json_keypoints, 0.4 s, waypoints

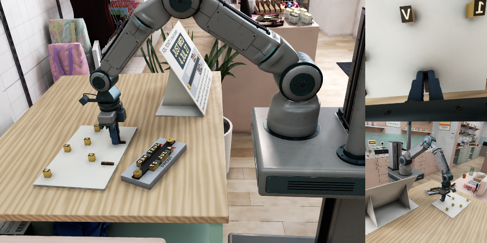R 623 -18 22, 0 0 -100, -5 -100 0, 8. Base. Camera 253 916 629, 13 -86 -49, -99 -11 -6
{"arm": {"points": [622.8, -17.1, 142.1, 623.5, -3.9, 22.0, 622.3, -31.4, 22.2]}, "base": [0.0, 0.0, 0.000]}

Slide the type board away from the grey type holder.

{"arm": {"points": [639.6, 23.9, 142.0, 640.3, 34.4, 22.0, 639.3, 14.5, 21.9]}}
